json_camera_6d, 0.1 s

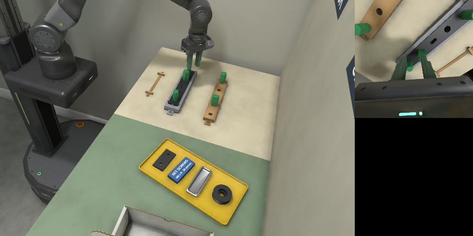R 65 -220 1150, -8 70 71, -84 34 -42, 30. Base. Camera 773, 8 -69 -72
{"arm": {"position": [0.065, -0.220, 1.150], "rotation": [0.535, 0.633, -0.559, -0.841, 0.339, -0.421], "gripper": 0.030}, "base": [0.000, 0.000, 0.000]}

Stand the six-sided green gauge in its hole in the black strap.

{"arm": {"position": [0.104, -0.219, 1.153], "rotation": [0.667, 0.569, -0.481, -0.741, 0.439, -0.508], "gripper": 0.034}, "base": [0.000, 0.000, 0.000]}
